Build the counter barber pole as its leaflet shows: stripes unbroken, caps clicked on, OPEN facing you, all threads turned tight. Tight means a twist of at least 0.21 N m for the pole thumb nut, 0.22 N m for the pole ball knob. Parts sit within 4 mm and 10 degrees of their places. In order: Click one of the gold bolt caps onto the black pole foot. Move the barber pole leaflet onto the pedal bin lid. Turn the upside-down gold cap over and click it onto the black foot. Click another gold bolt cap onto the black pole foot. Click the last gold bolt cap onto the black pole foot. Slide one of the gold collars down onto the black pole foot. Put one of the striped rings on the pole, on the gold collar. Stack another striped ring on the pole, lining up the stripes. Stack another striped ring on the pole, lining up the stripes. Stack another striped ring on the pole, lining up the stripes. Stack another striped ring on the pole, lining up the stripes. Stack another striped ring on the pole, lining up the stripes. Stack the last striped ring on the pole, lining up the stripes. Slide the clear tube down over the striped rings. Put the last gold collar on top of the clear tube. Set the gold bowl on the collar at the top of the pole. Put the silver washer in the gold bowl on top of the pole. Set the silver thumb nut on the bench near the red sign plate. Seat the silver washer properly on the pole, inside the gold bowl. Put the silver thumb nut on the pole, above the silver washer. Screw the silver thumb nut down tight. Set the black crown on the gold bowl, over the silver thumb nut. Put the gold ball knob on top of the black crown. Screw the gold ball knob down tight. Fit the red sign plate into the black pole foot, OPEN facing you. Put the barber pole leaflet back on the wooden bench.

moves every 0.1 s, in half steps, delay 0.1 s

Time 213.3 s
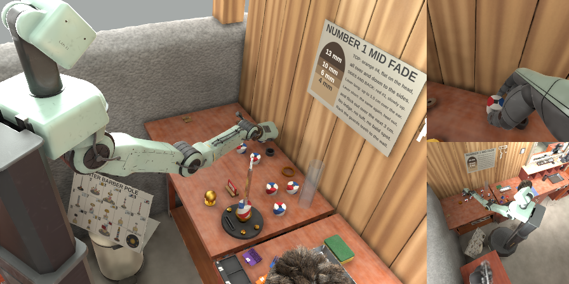C540 R572758566500587550593481533026t520525649i520586650m508554576r487550568e486704463

hold
R500498500
R500492500e500492500
R500478500e500478500
R500462500e500464500
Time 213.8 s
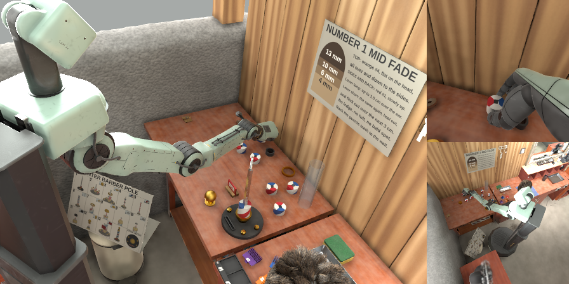C540 R572757566500586550593481533026t520525649i520586650m508555575r486552567e486702463

R499452499e499460499
R499448499e499460499
R500452500e500458500
R500458500e501458501
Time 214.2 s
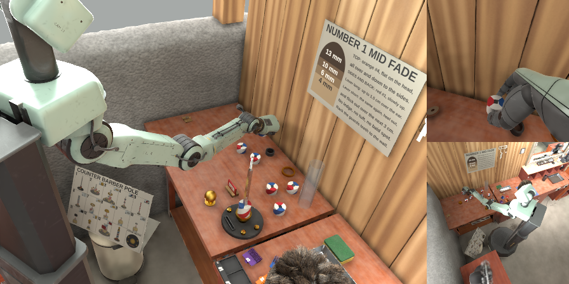C540 R572747566500586550593481533026t520525649i520586650m508555575r486552567e486695463

R500460500e500458500
R500458500e500458500
R500458500e500458500
R500460500e500458500
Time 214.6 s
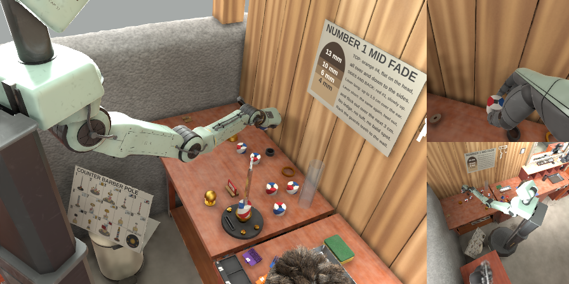C540 R572737566500586550593481533026t520525649i520586650m508555575r486552567e486683463

R500468500e501458501
R500482500e501466501
hold
hold
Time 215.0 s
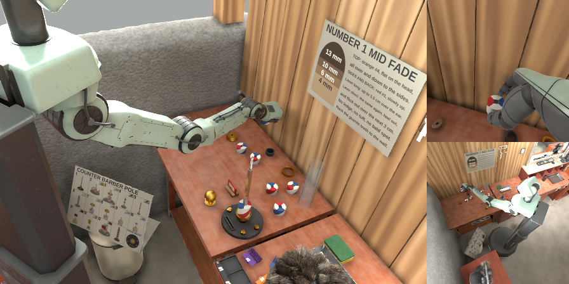C540 R572731566500587550593481533026t520525649i520586650m508555575r486552567e486676463

hold
hold
hold
R498490486
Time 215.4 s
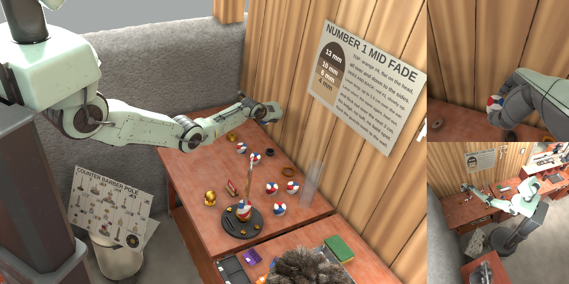C540 R572731566500586550593481533026t520525649i520586650m508555575r486552567e486677463

R494480470
R493472454500498500500
R491466446
R489462439
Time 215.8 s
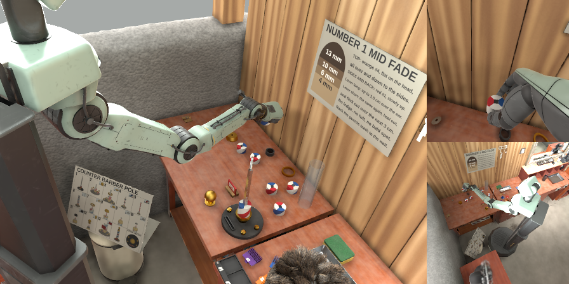C540 R571726557500586550592481533026t520525649i520586650m508555575r486552567e482686455

R487460430
R484456427
R482452419499502501500
R479448410
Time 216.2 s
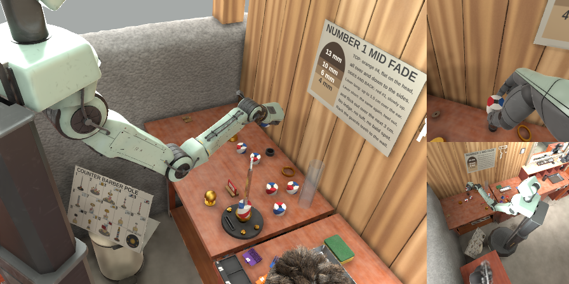C540 R567716540500587550593481532026t520525649i520586650m508555575r486552567e477696445

R476446404500504503500
R474442399501504501500
R471440393500506500500
R470438389499508501500
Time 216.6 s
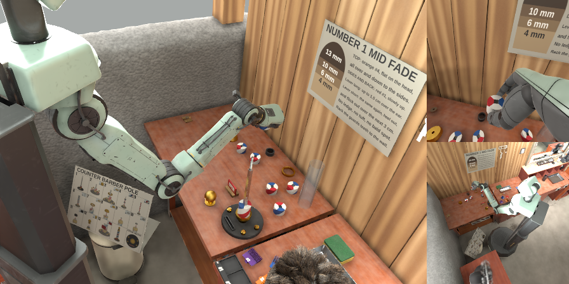C540 R563705521502586551594481529026t520525649i520586650m508555575r486552567e472702436

R469438387498508504500
R467438386500506503500
R467436386499506501500
R467436386499508501500
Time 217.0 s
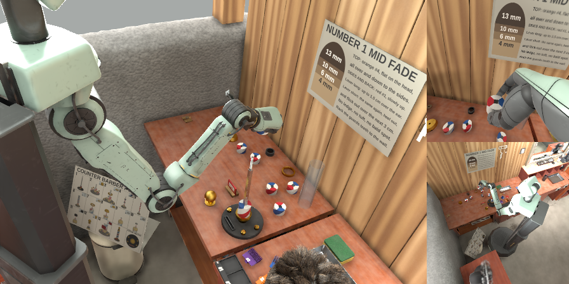C540 R556692495506586551596481522026t520525649i520586650m508555575r486552567e468707427

R467438386499508501500
R467438386497508503500
R467440386497506503500
R467444388500506503500
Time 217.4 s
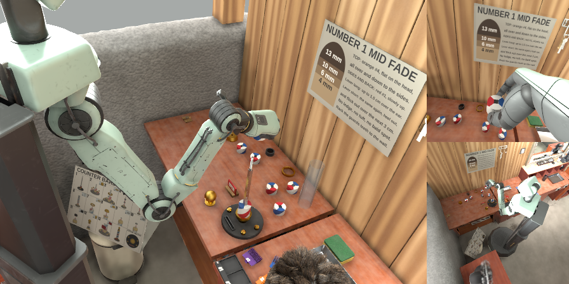C540 R547676467509586550597481515026t520525649i520586650m508555575r486552567e470708417

R468460398
R474498426499498501500
R482532457
R491540481499496501500
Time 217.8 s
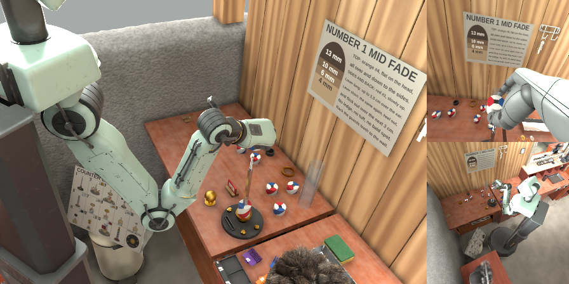C540 R541675450509586550597481514026t520525649i520586650m508555575r486552567e467709409

R497530497499498501500
R500516500
hold
hold
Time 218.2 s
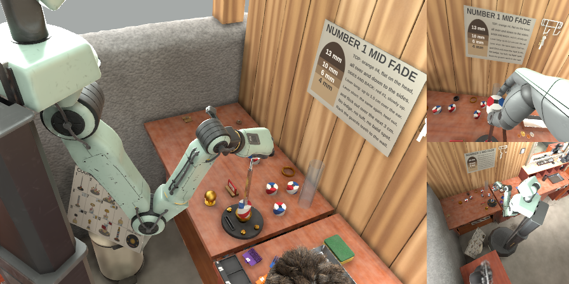C540 R541679450509586550597482515026t520525649i520586650m508555575r486552567e463711408

R500500500t502509498
R500502500
R501512499
R504522496
R503528497
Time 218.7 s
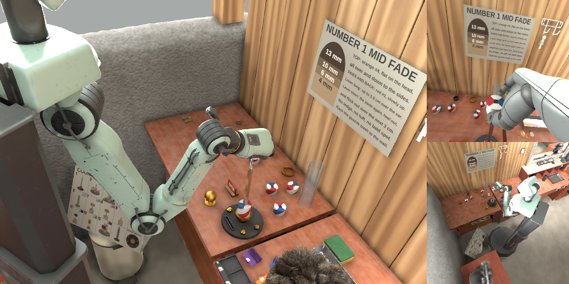C540 R541681449508587549597482515026t521525648i520586650m508555575r486552567e461712408

R500534500
R500544500
R500550500
R500542500
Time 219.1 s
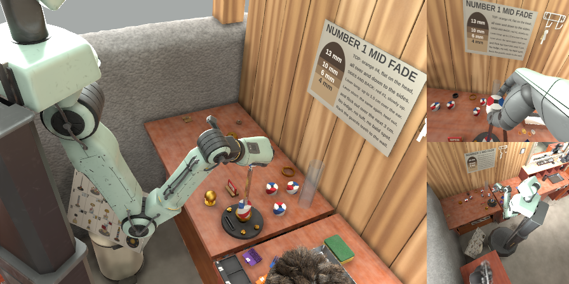C540 R542690449508586550597482515026t521525648i520586650m508555575r486552567e452714407

R500534500
R500532500
R499532501
R499530501
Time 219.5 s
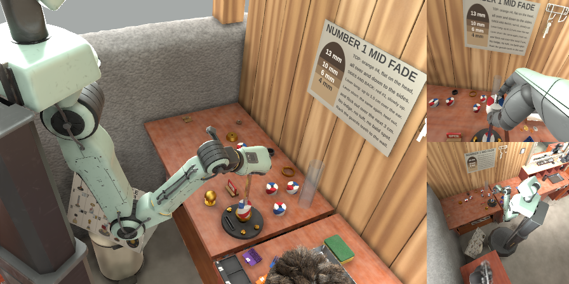C540 R542698449508586550597482515026t521525648i520586650m508555575r486552567e446715407

R500530500
R500530500
R500530500
R500532500
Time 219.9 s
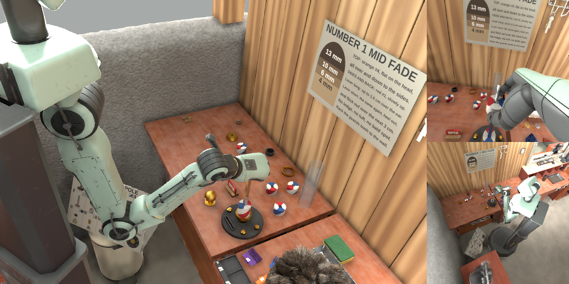C540 R542704449508586550597482515026t521524648i520586650m508555575r486552567e441716406

R500532500
R499530499
R499530499
R500532500
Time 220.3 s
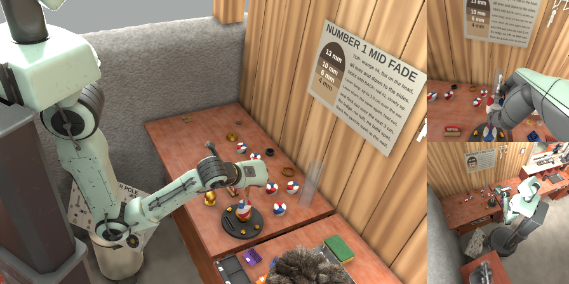C540 R542711449508586550597482515026t521525648i520586650m508555575r486552567e437716406

R500532500t500510499
R500530500
R500530500
R500530500
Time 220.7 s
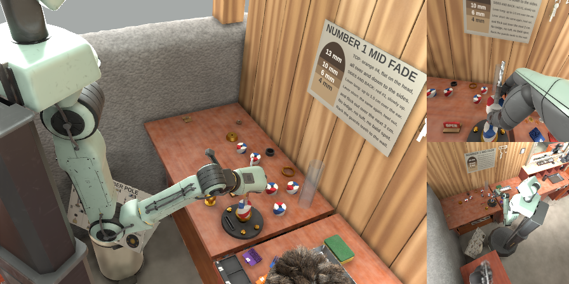C540 R542718449508586550597482515026t521525649i520586650m508555575r486552567e433717406

R500530500
R499532499
R500530500
R500530500
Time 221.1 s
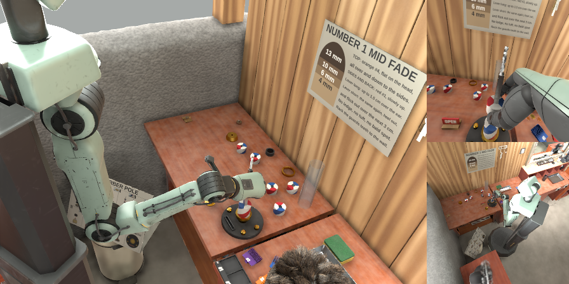C540 R542726449508586550597482515026t521525649i520586650m508555575r486552567e429717405

R499532501
R500532500
R500530500
R499530499
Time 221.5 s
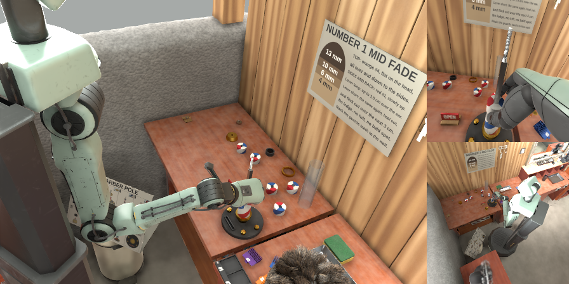C540 R542732449508586550597482515026t521525649i520586650m508555575r486552567e427717405

R499530499
R500526500
R500520500
R500512500
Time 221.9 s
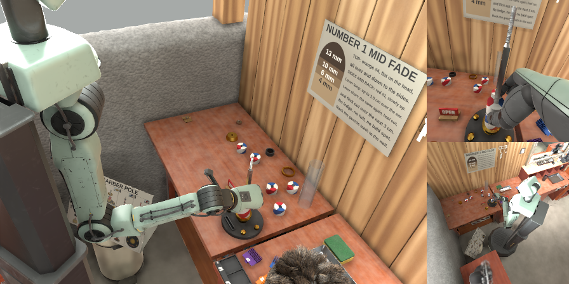C540 R542739449508586550597482515026t521525649i520586650m508555575r486552567e425717405

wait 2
Rt500507499i501493499
Rt500502500i500498500
Rt500499500i500501500
hold
Rt500499500i500501500
Rt500499500i500501500
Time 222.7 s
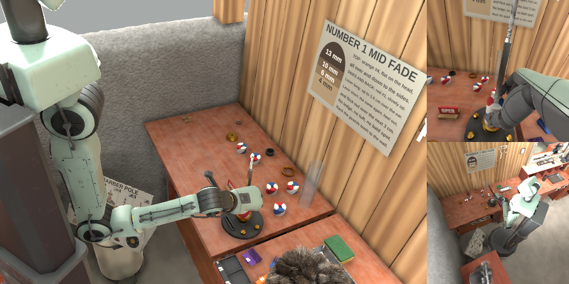C540 R542740449508586550597482515029t521523649i520588650m508555575r486552567e425717405

Rt500496500i500503500
Rt499494500i500506500m500499505r500498504
Rt499496500m500498508r500498506
Rm500498509r500499506
Rm500500507r500499507
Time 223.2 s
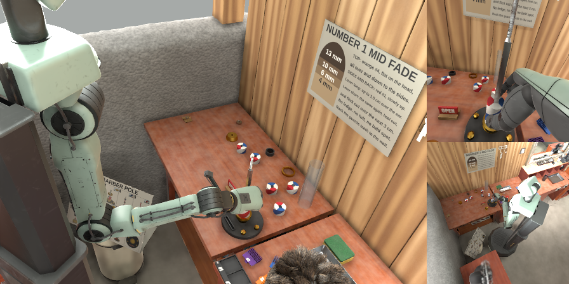C540 R542740449508586550597482515036t520518649i520593650m508553582r487550572e425717405

Rm500500506r500499506
R499496499r500499505
R500482494
R502466490r500499501
